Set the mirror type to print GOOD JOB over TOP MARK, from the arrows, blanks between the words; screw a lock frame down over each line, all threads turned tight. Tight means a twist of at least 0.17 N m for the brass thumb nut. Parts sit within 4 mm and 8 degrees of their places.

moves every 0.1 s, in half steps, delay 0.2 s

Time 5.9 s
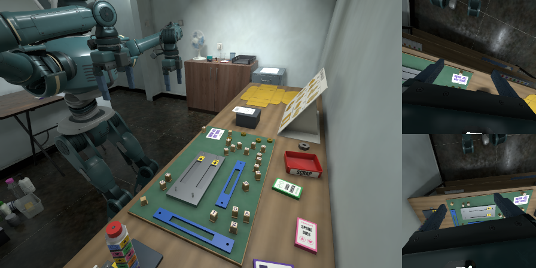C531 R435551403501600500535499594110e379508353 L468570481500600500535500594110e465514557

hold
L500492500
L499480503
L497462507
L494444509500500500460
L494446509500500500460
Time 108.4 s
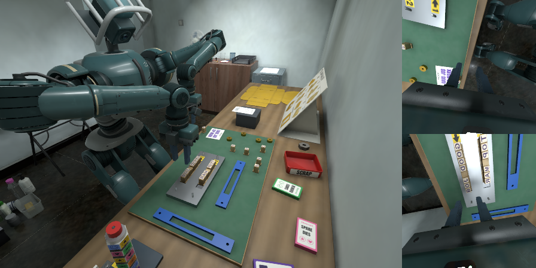C531 R483599373501600500590499456034e423531330 L486599442499600500411499546034e520522506

hold
B499504500
B499510501
B500517502
L501500502 B500524502
B500528502
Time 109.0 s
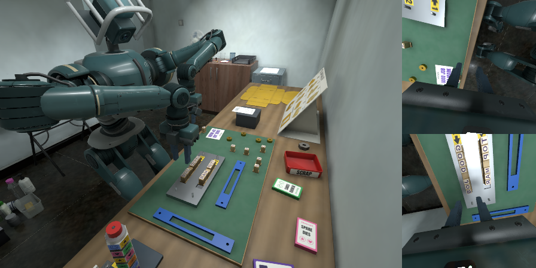C531 R484599376501600500590499456034e425531333 L487599445499600500411499545034e522522510

B500531503
B499533503
B499532503
B500530503
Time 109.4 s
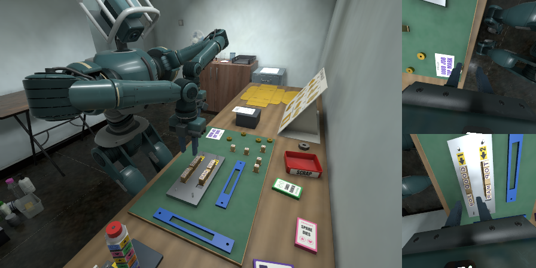C531 R491599388501600500590499457034e432531345 L493599457499600500411499545034e527522523

B500527502
B500522502
B499516502
B500509501
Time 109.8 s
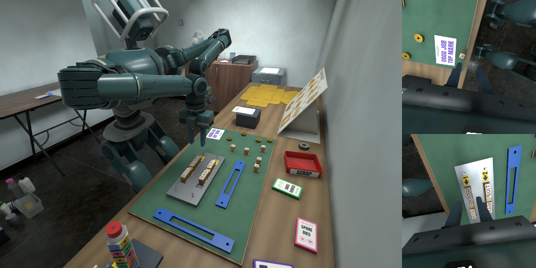C531 R497599400501600500590499457034e438531357 L499599469499600500410499544034e532522535

hold
hold
hold
hold
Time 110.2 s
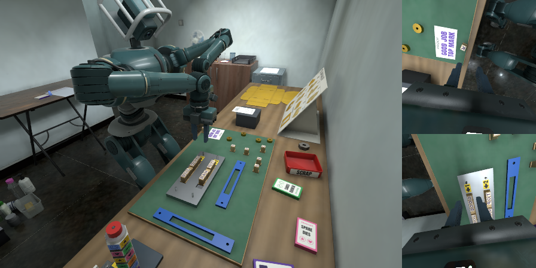C531 R499599403501600500591499458034e439531359 L500599473499600500410499544034e533522537

hold
hold
R500500500500500500492 L514500497500500500492
L535500493
L563500487
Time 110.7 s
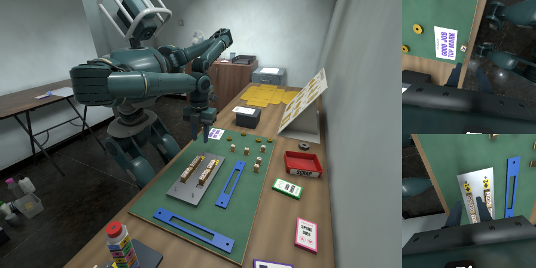C531 R499599403501600500591499458034e439531359 L500599472499600500410499544033e533522537

L592500481
R500500509500494500500 L615502478
R501500520500488500500 L627508476e506518499
R504502541500474500500 L631522474e509520482
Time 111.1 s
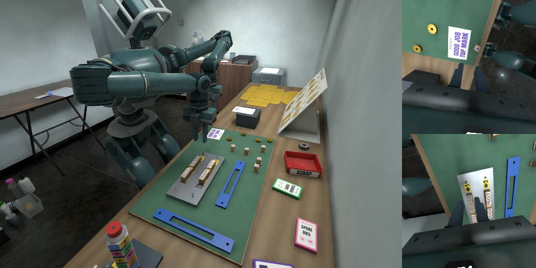C531 R499599404501600500591499458026e440531359 L517599469499600500410499544026e534526540

R505502565500458500500 L631536474
R506508589500444500500 L618546476
R509516606500434500500 L604550479
R509526615500428500500 L575540483
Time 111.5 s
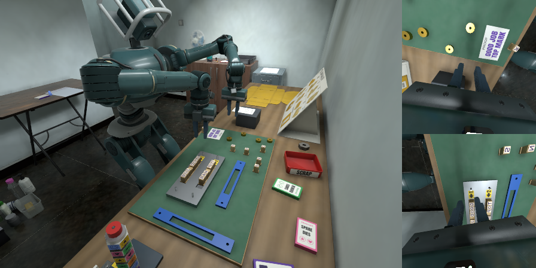C531 R500599415501600500598499482026e449530364 L545605463498600501410498544026e537533534

R509534620500426500500e585514571 L546526489
R508538618501428502500e580516580 L520512494
R508540613501428502500
R507536600502436499500 L500498500
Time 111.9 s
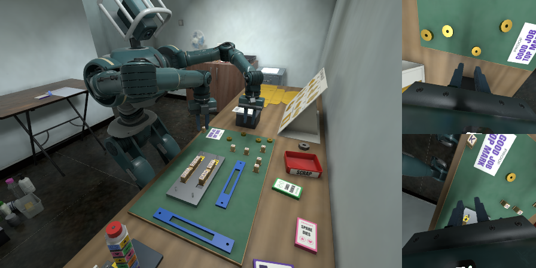C531 R502605441501600500593499537026e468533379 L559612460499600500410499544026e538539529

R505530583502448499500
R505520556502464499500 L500500500
R504512534502478499500
R501506515
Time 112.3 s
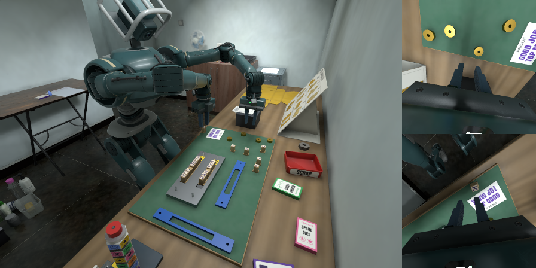C531 R504613462500600500568500574026e479539394 L559612460499600500410499544026e537538529

R500502504
R500500500500500500500
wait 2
R499504498
R501510497
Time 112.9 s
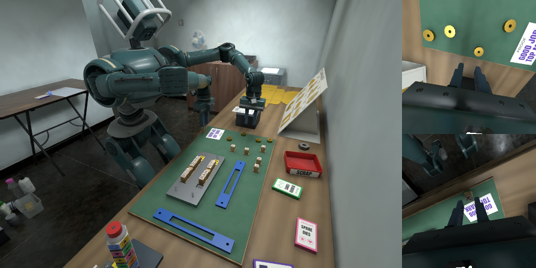C531 R504614465500600501562499578026e480540395 L559612460499600500410499544026e537539529

R502518499
R500524500
R500526500
R500522500
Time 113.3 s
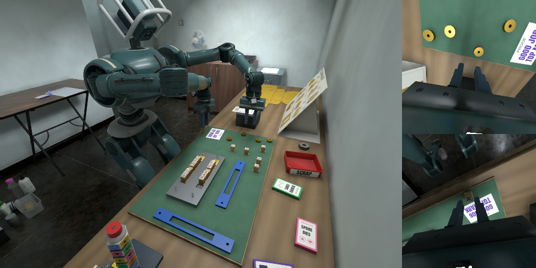C531 R504617464500600501562499578026e480542396 L559612460499600500410499544026e537539529

R500516500
R500510500
hold
hold
